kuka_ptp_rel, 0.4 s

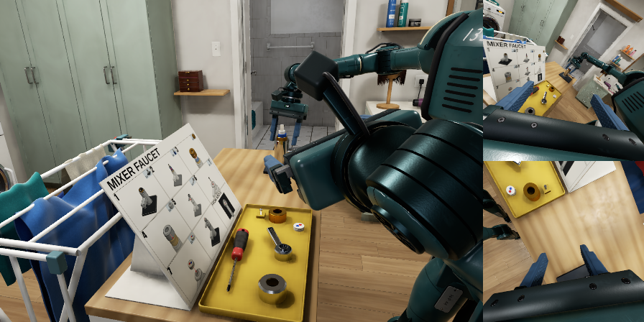R joints 68 73 -75 97 -88 72 -56, 466 -377 178, 14 21 -97, 97 -22 10, 63. L joints -2 39 39 122 -59 89 -22, 339 282 382, 34 -92 -19, -86 -39 33, 110. Torso joints 489. Base. Camera 332 667 508, 24 -90 -36, -97 -24 -3

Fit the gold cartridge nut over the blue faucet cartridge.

R: PTP_REL {A1 -0.74, A2 -13.76, A3 -4.08, A4 3.60, A5 -9.70, A6 4.69, A7 -9.90}
